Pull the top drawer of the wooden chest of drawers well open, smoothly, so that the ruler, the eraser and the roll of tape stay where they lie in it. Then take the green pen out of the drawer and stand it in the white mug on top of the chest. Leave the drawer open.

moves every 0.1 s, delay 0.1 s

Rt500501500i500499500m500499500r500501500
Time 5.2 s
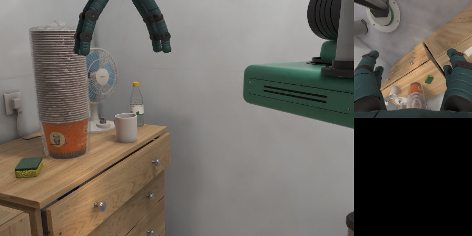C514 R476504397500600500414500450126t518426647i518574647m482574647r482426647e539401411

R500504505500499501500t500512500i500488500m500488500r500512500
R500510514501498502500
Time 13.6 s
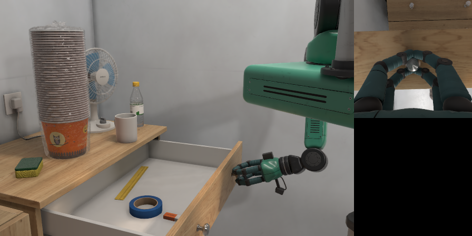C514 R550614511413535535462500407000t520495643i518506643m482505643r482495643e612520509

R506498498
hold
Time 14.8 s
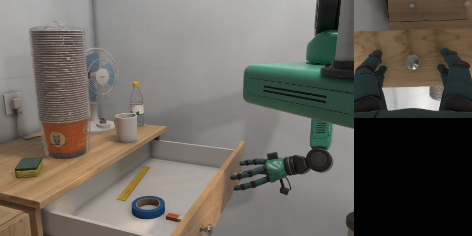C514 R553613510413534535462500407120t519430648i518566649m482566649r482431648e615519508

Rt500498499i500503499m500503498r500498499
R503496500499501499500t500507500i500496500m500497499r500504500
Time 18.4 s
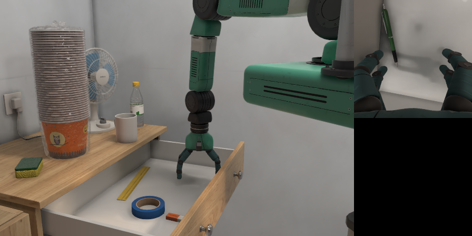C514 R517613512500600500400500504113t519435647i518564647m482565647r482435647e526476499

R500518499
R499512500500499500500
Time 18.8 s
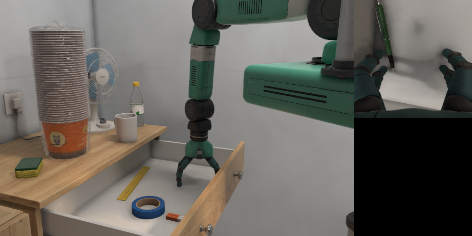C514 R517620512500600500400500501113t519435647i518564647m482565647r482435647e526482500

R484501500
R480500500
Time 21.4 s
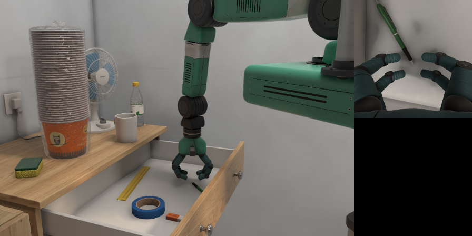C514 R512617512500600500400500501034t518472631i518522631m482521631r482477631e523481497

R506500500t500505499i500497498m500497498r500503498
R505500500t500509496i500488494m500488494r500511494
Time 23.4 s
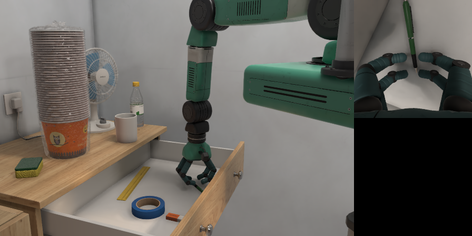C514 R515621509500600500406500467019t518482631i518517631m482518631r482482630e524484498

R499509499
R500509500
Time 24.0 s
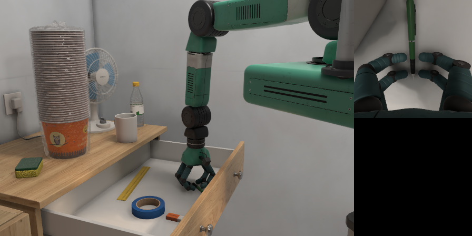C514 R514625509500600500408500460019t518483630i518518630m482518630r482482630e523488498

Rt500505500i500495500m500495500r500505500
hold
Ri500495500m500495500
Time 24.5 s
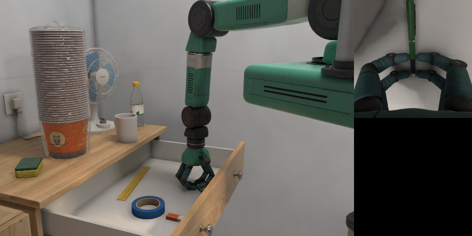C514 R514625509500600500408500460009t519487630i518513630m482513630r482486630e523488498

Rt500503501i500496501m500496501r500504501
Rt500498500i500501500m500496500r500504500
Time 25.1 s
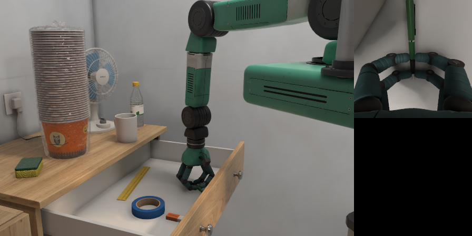C514 R514625509500600500408500460005t518489629i518510629m482509629r482490629e523488498

Rm500492496r500508496
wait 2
R499494501501499501500
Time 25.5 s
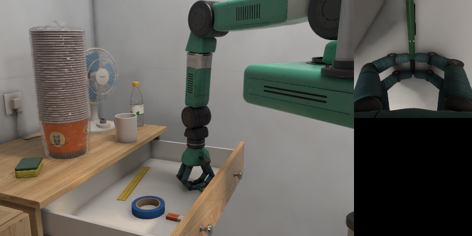C514 R514625509500600500408500460004t519489629i518509629m482509629r482490629e523488498

R497485502503498502500
R491472504507496505500t500504498i500494497m500494497r500506497
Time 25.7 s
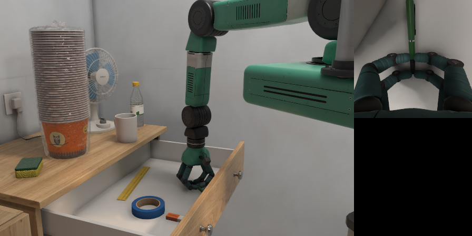C514 R514623509499600501409500459004t519489629i518509629m482509629r482490629e523487498

R484464507509494508500t500503499i500495498m500495498r500505498
R476458511511492510500
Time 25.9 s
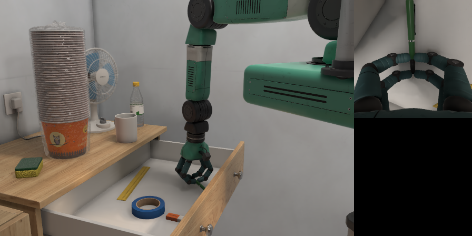C514 R512617510495600506410498456004t519489629i518509630m482509629r482490629e523482497

R471457513512491512500i500495497
R469456514512491513500t500503498
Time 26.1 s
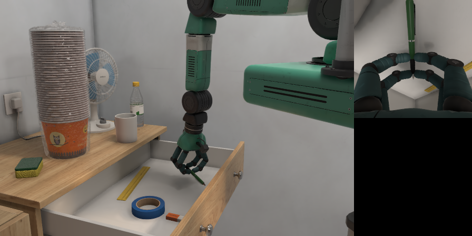C514 R507609513487598513413495451004t519489630i518509630m482509630r482490630e522474496

R469457514512491513500
R469458514512491513500
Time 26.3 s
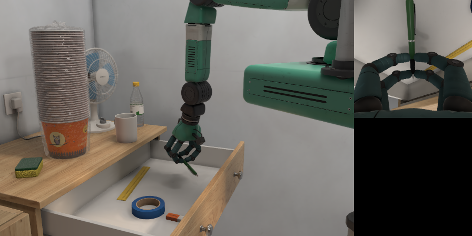C514 R500600516477595520417492445004t519489630i518509630m482509630r482490630e522467494

R469458513512491513500
R470458513512492514500
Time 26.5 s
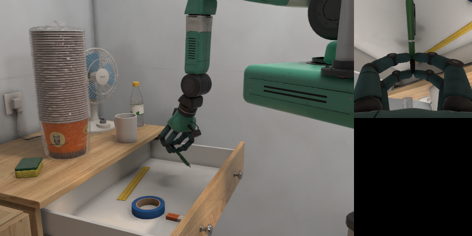C514 R495593518470592525420490440004t519489630i518509630m482509630r482490630e522461492

R470458513512491514500
R470458513512491514500
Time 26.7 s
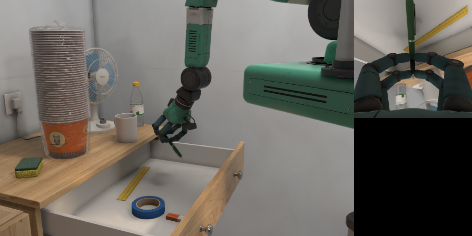C514 R487582521458585532426488434004t519489630i518509630m482509630r482490630e523456491

R470458513511491514500
R471459513511491514500
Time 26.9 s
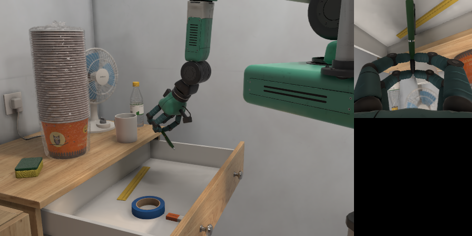C514 R481574524448578535432487428004t519489630i518509630m482509630r482490630e524452490

R471458513512491514500
R472459512512492514500
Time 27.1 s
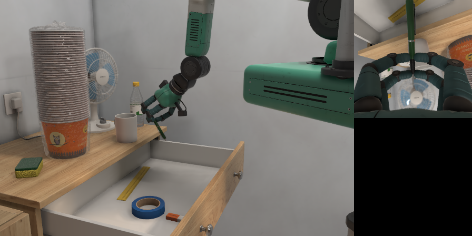C514 R475565527439569537438486423004t519489630i518509630m482509630r482490630e525449489

R471458512512492514500
R472458512512491514500
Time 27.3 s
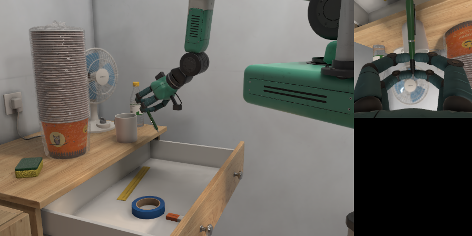C514 R469556529430560539443487419004t519489630i518509630m482509630r482490630e526447489

R472459512512491514500
R472465512512492514500
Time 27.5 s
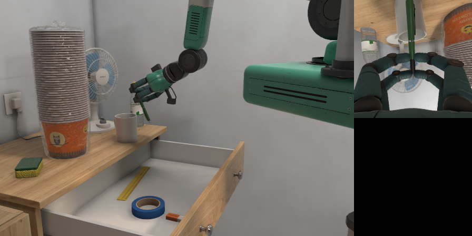C514 R463548532423550539450489414004t519489630i518509630m482509630r482490630e527445488

R472474511512492514500
R473485512512492514500t500504497i500493496m500493496r500507496
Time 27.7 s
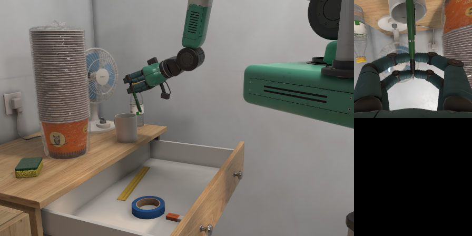C514 R457541534416539538455492411004t519489630i518509630m482509630r482490630e527445489

R475493512512493514500t500503498i500494497m500494497r500505497
R480499509509495511500
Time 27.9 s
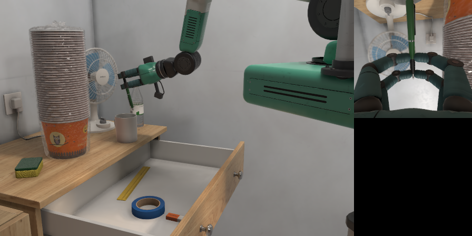C514 R451537536411527536461496408004t519489629i518509630m482509630r482490630e526449490

R486501506507496508500t500504498i500493496m500494496r500506497
R492501503t500503498i500495497m500495497r500505497
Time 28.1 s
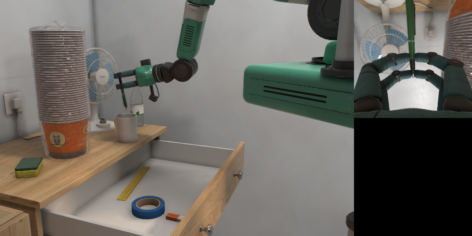C514 R447537538408519535465499407004t519489630i518509630m482509630r482490630e525455492

hold
hold
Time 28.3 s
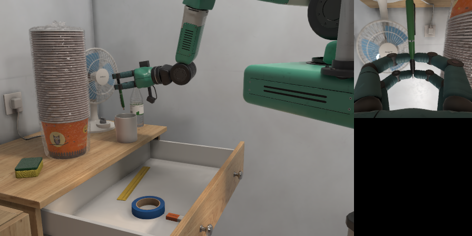C514 R446537538407516534466500406004t519489630i518509630m482509630r482490630e524458493

hold
hold
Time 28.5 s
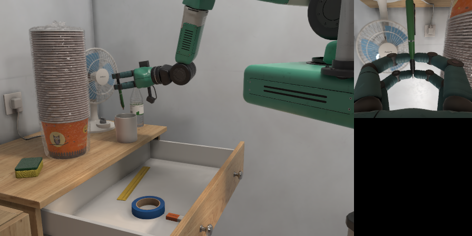C514 R446537538407516534466500406004t519489629i518509630m482509630r482490629e524459493

R500507500
R500515500
R500525501
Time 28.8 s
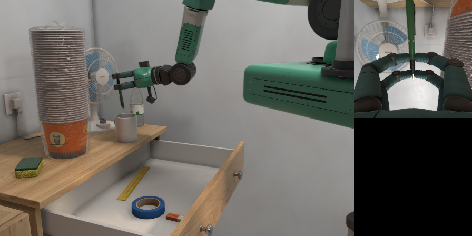C514 R446538538407516534466500406004t519489629i518509630m482509630r482490629e524459493

R500530501
R501534500
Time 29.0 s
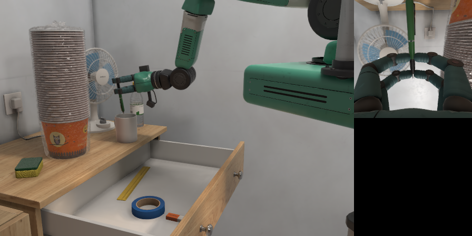C514 R446543539407516534466500406004t519489629i518509630m482509630r482490629e523463494

R501534500
R500529500
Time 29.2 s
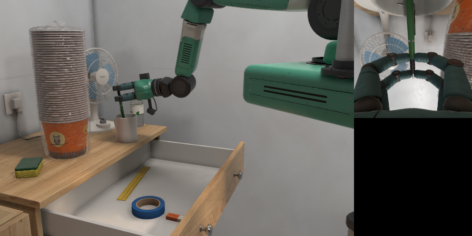C514 R446549539407516534466500406004t519489629i518509630m482509630r482490629e522469495

R500524500
R500518499
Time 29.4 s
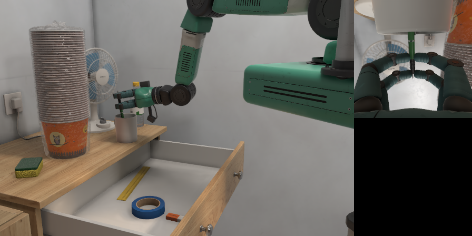C514 R446556539407516534466500406004t519489629i518509630m482509630r482490629e522475496

R500513500
R500506500
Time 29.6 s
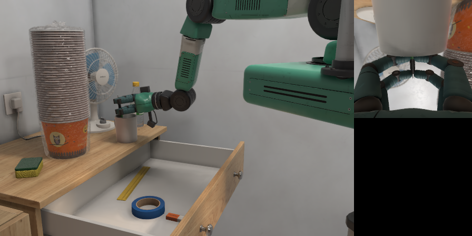C514 R446560538407516534466500406004t519489629i518509630m482509630r482490629e522479496

hold
hold
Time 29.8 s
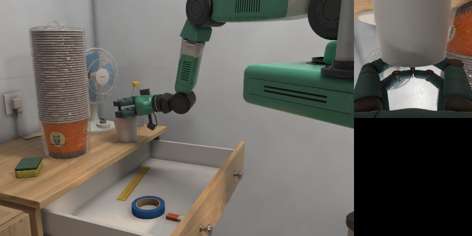C514 R446561539407516534466500406004t519489629i518509630m482509630r482490629e522481496

hold
hold
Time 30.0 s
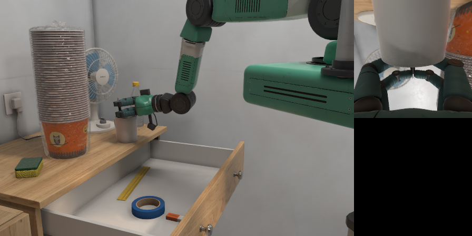C514 R446561538407516534466500406004t519489629i518509630m482509630r482490629e522481496

Rt500502499i500497499m500498499r500503499
Rt500501500i500499500m500499500r500501500
Rt500498500i500502500m500502500r500498500
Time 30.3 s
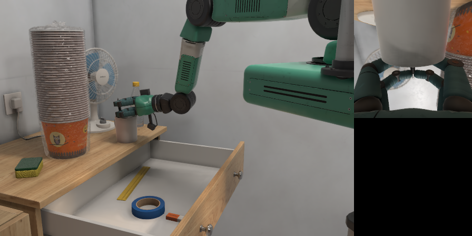C514 R446561538407516534466500406005t519489630i518510630m482509630r482490630e522481496

Rt500496500i500504500m500504500r500496500
Rt500489500i500512500m500512500r500489500
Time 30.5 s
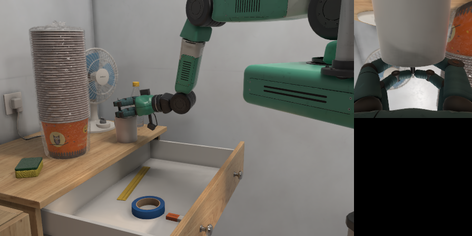C514 R446561538407516534466500406007t519487630i518511630m482510630r482489630e522480496

Rt500480502i500523503m500523503r500477503
Rt500480509i500527515m500528515r500473515
